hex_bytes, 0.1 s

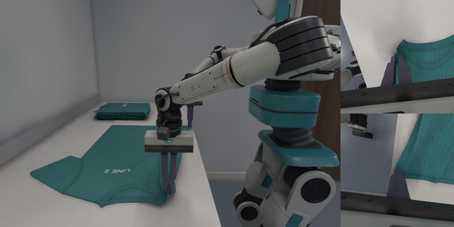R 113 381 1176, 0 100 0, -100 0 2, 0. L -2 367 551, 0 100 0, -100 0 1, 8. Base. Camera 399, 0 26 97, 100 -1 0

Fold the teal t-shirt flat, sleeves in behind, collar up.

8068057B4800800800FF6800800800800800800EF2800800800
